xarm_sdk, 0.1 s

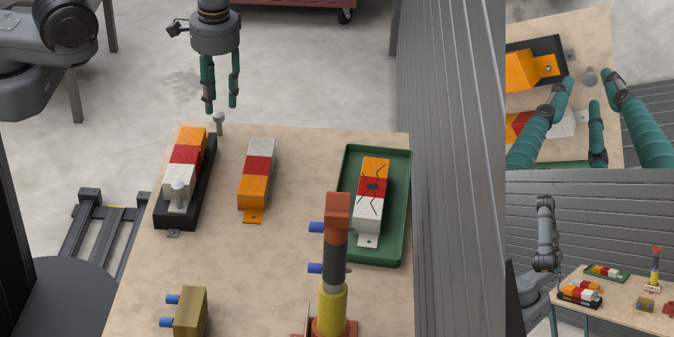R 466 125 90, -1 0 -100, -55 84 0, 46. Base. Camera 771 -1343 1084, -12 78 -62, 99 14 -2
arm.set_servo_cartesian([465.7, 125.1, 89.7, -180.0, -0.4, -146.7])
arm.set_gripper_position(304)
base.move(0.0, 0.0, 0.0)

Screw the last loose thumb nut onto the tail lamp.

arm.set_servo_cartesian([465.7, 125.2, 83.3, -180.0, -0.4, -146.8])
base.move(0.0, -0.2, 0.0)
